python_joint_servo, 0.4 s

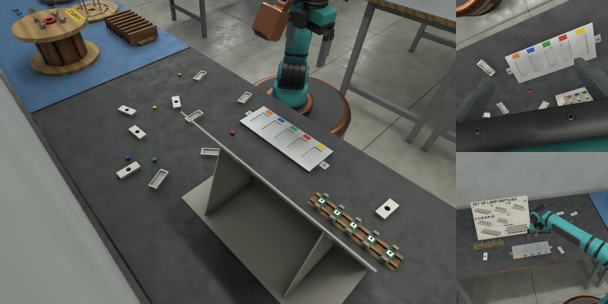R joints -46 -5 97 0 89 46, 436 387 244, 0 0 -100, 0 100 0, 110. Base. Camera 987 883 636, -35 -57 -74, -84 54 -1
arm.servo_j([-0.801, -0.095, 1.689, -0.001, 1.549, 0.801])
arm.gripper.move(0.110)
base.move(0.000, 0.000, 0.000)

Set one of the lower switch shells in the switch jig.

arm.servo_j([-0.775, -0.107, 1.722, -0.001, 1.529, 0.735])
arm.gripper.move(0.074)
